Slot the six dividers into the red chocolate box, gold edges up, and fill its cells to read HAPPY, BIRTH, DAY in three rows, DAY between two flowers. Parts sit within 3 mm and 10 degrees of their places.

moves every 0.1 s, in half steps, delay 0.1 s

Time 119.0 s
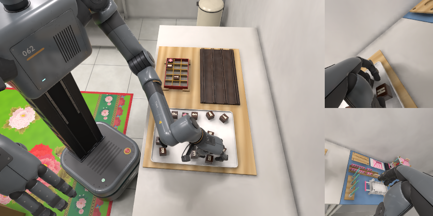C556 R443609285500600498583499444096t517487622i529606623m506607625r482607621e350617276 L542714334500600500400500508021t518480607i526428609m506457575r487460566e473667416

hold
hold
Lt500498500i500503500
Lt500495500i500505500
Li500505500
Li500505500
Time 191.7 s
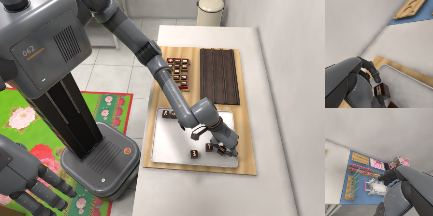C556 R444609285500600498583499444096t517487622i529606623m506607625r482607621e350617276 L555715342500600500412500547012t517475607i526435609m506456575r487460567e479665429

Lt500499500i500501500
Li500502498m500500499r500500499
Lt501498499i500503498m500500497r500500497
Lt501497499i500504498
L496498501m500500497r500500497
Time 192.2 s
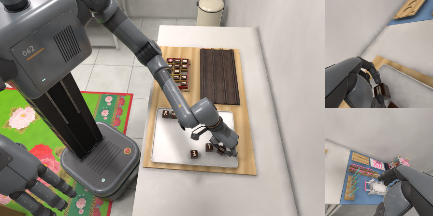C556 R443609285500600498583499444096t517487622i529606623m506607625r482607621e350617276 L555715342500600500412500547012t517474608i525436609m506456573r487460565e479665429

L496490499t500497499m500500497r500500497
L496476501m500500497r500500497
L497460503500502500500
L489456515500514500500m500500497r500499498
L479468533502530500500
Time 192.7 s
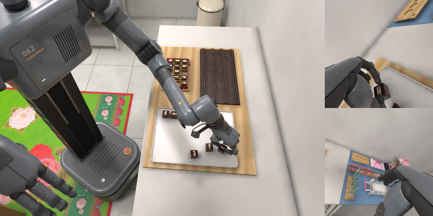C556 R444609284500600498583499444096t517487622i529606623m506607625r482607621e350617277 L555708343500600500412500548011t517474608i525436609m506456569r487460561e481664432

L468482558502550500500
L458494579500566502500
L452498590500576502500
L451500595500580502500
L449500595500582502500
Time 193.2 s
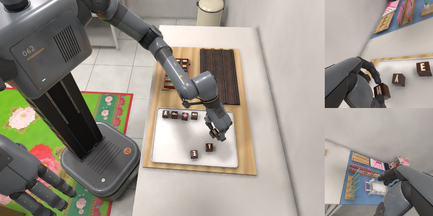C556 R444609285500600498583499444096t517487622i529606623m506607625r482607621e350617276 L545705362501600500451500587011t517474608i525436609m506456567r487459560e481660460

L451500593500582502500
L451500593500582502500
L451500595500582502500
L451498595500580502500
L451498595501580504500
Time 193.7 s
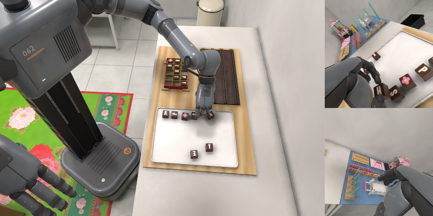C556 R444609285500600498583499444096t517487622i529606623m506607625r482607621e350617277 L533705387501600500524500597011t517474608i525436609m506456567r487459560e481646479

L451500595503582503500
L451500595502582502500
L451500595502580502500
L452500597503580503500
L455500592502576502500
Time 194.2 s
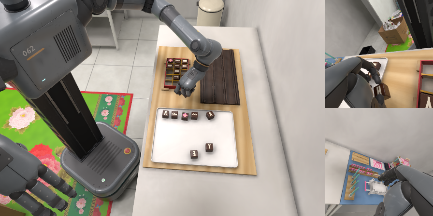C556 R444609285500600498583499444096t517487622i529606623m506607625r482607621e349617277 L520705413501600499584500554011t517474608i525436609m506456567r487459560e479638486

L458502581502568502500
L469506562502552502500
L482512537502530502500
L489512517502514502500
L495508505
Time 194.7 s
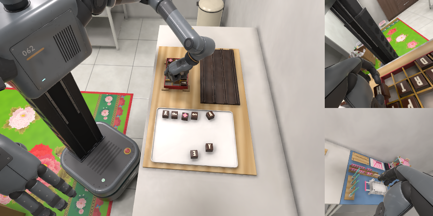C556 R443609285500600498583499444096t517487622i529606623m506607625r482607621e350617277 L512707429500600499600500510011t517474608i525436609m506456567r487459560e477633490

L496506501
hold
hold
hold
L496504501502500498500
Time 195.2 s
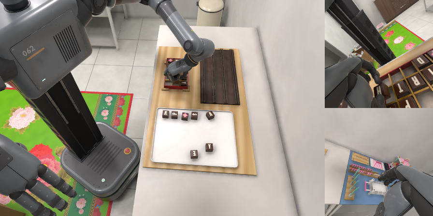C556 R443609285500600498583499444096t517487622i529606623m506607625r482607621e350617277 L512708429499600500600501508011t517474608i525436609m506456567r487459560e478634490

L497510503501500496500
L495522503501500494500
L495528503
L496524501
L496514501502500498500
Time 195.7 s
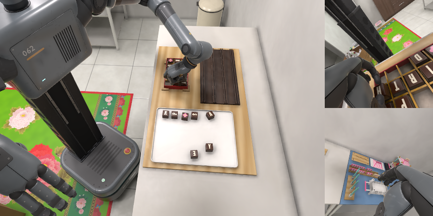C556 R443609285500600498583499444096t517487622i529606623m506607625r482607621e350617277 L512713430502600500600498508011t517474608i525436609m506456567r487459560e477636490

L498506500
hold
hold
hold
Lt500498499i500502500
Lt500501500i500501500
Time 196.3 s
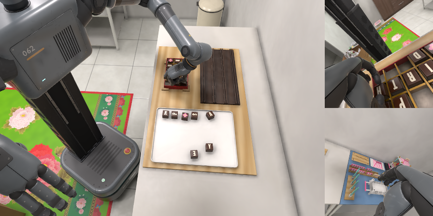C556 R443609285500600498583499444096t517487622i529606623m506607625r482607621e350617277 L512714430503600501600497508011t517474608i525436609m506456567r487459560e477636489

Li500499500
Lt500502500i500498499
Lt500503500i500495500m500500501r500500501
Lt500505500i501492500m500500504r500501504
Lm500500506r500501505
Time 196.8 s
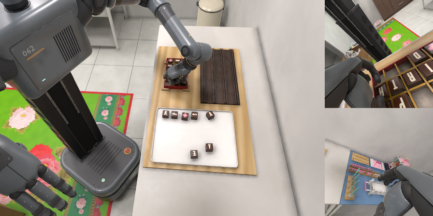C556 R443609285500600498583499444096t517487622i529606623m506607625r482607621e350617277 L512714430503600501600497508017t517478608i526431609m506456568r487459561e477636489

Lm500500506r500501505
Li500499500r500500503
Lm500500502
Lr500500501
hold
L496498499
L496492499
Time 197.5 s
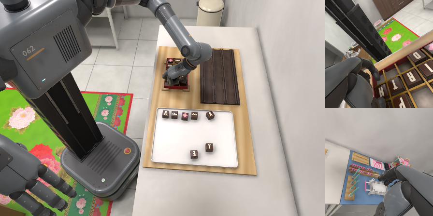C556 R444609285500600498583499444096t517487622i529606623m506607625r482607621e350617277 L512713430503600501600497508022t517480608i526428609m506457574r487460567e477636489

L497482497500496500500
L500474490500490500500
L503474469500472500500
L509484437498444500500
L513496411498422500500
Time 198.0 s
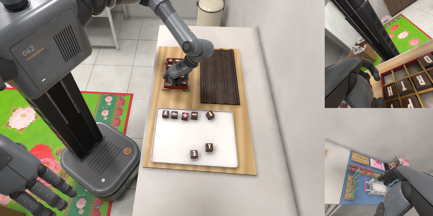C556 R443609285500600498583499444096t517487622i529606623m506607625r482607621e350617277 L514708420502600501592497538022t517480608i526428609m506457574r487460567e477636489

L518500396498408500500
L519502389498402498500
L518502385498400498500
L515502392496404499500
L515504402495414497500
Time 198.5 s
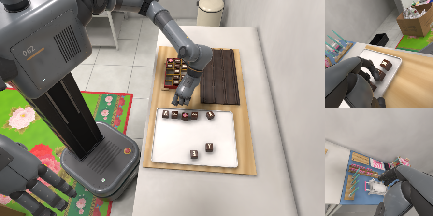C556 R443609285500600498583499444096t517487622i529606623m506607625r482607621e350617277 L519708394499600502536499593022t517480608i526428609m506457574r487460567e475646484

L510508426497434497500
L505512456498462498500
L500514482498484498500
L497512495500494498500
hold
